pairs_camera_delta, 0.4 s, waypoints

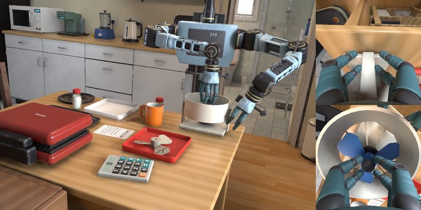R 223 -22 1311, -7 95 30, 17 31 -94, 21, tips 18 -19 131, 19 18 131, -19 18 131, -19 -19 131. L 331 78 1294, -46 78 42, -38 26 -89, 45, tips 18 31 131, 19 -31 131, -19 -22 131, -19 21 130. Base. Camera 498, 6 -95 -30

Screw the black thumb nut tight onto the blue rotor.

R: position x=+0 y=+0 z=+0 rotation rx=+4.8 ry=-62.3 rz=-20.2 grip=-1 thumb thumb_x=+0 thumb_y=+0 thumb_z=+0 index index_x=+0 index_y=+0 index_z=+0 middle middle_x=+0 middle_y=+1 middle_z=+0 ring ring_x=+0 ring_y=+0 ring_z=+0 | L: position x=+0 y=+0 z=+0 grip=-1 thumb thumb_x=+0 thumb_y=+0 thumb_z=+0 index index_x=+0 index_y=+0 index_z=+0 middle middle_x=+0 middle_y=+21 middle_z=-8 ring ring_x=+0 ring_y=-21 ring_z=-8 | base forward=+0 left=+0 turn_left=+0.0
